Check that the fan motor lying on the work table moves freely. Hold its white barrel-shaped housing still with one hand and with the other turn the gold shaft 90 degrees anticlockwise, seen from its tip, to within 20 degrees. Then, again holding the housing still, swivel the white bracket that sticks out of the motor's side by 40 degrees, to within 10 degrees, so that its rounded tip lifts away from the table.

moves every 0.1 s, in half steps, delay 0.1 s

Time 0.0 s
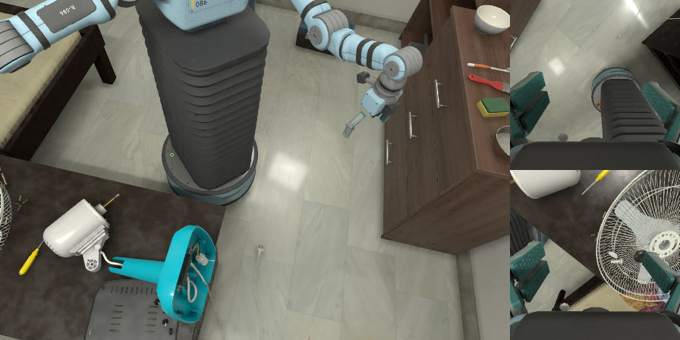C561 R351673331500600500416500446120e381625382 L592678384500600500416500446120e561639432

hold
R500494500 L500494500
R500480500e500482500 L500482500e500482500
R500470500e499468502 L500470500e500468500
R499466502e499464502 L500466500e499464502
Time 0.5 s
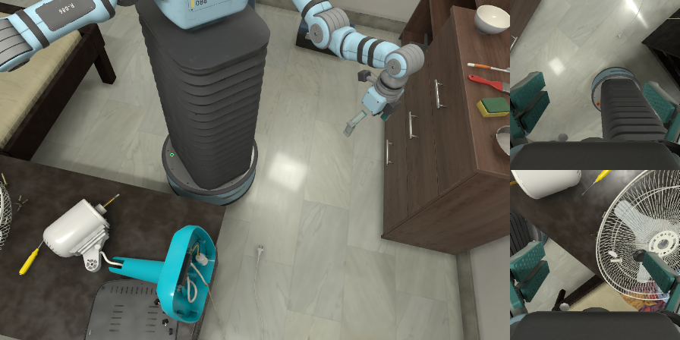C561 R351671331500600500416500446120e381624382 L592675384500600500416500446120e561637432

R501478503e500476500 L501480503e499478502
hold
hold
L500500500
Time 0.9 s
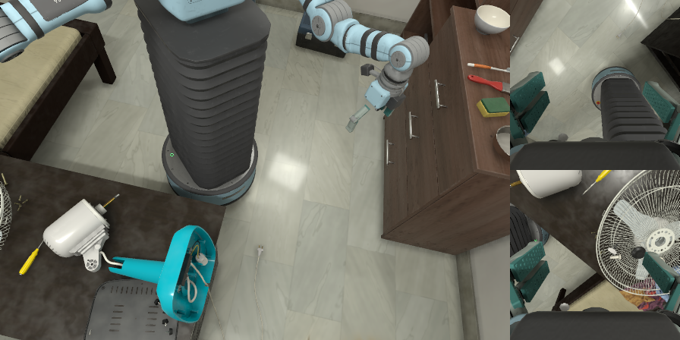C561 R351667331500600500416500446120e381618382 L592671384500600500416500446120e561632432

hold
hold
R510512483491504499500
R524526463485508498500
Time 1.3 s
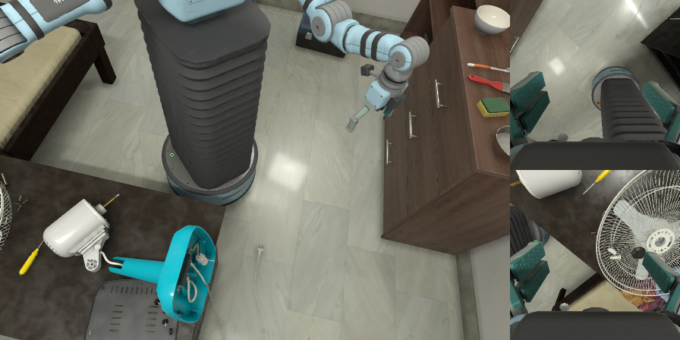C561 R351667331500600499416500446120e381618382 L592671384500600500416500446120e561632432

R542542448480514491500
R557552438474518485500
R563554444477522480500
R565554459480524475500
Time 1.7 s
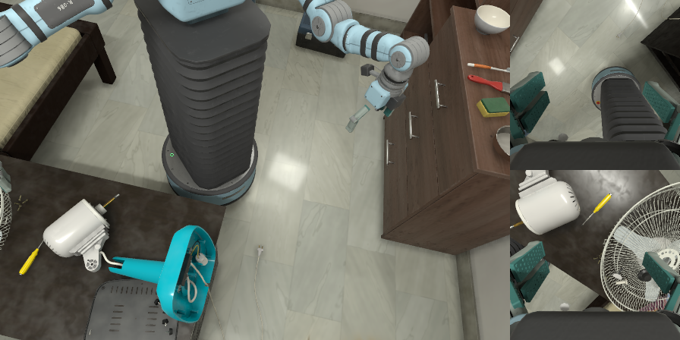C561 R360677320505599485410498456120e380623384 L592671384500600500416500446120e561632432

R565554471484526472500
R561550482489526471500
R556544491493526468500
R550542497495526469500 L500500500
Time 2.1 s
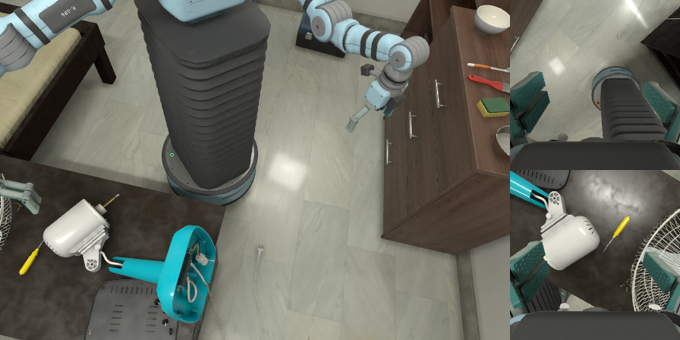C561 R374688315520594474404513475120e379628387 L592671384500600500416500446120e561632432

R545540503498528471500
R542538508502528473500
R537534512504528472500
R530534515504528472500
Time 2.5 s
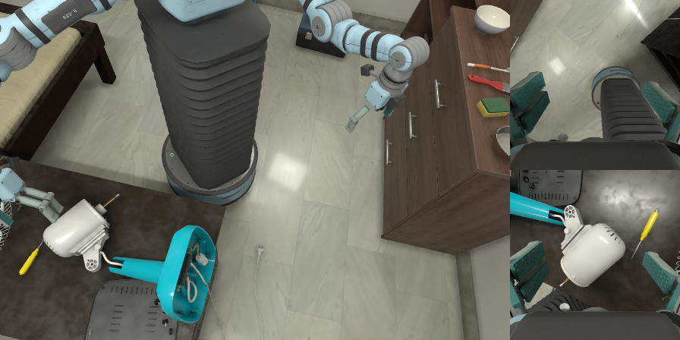C561 R383697315532589468405532495120e377631391 L592671384500600500416500446120e561632432

R527532518505528475500
R522530517507530476500
R519528520509530477500
R513526521510530478500
